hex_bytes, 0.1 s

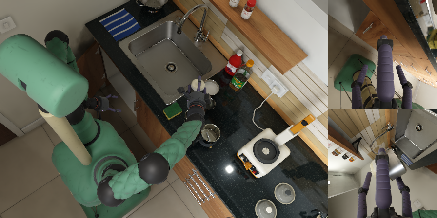R 245 1227 651, 15 35 92, -3 93 -35, 72. L -177 1615 699, 61 75 26, 73 -66 18, 88. Camera 2508, 6 92 39, 100 -7 0

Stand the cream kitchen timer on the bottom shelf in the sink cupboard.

71C8CE7FA7DF7977DBAF779C8428028087D0855243
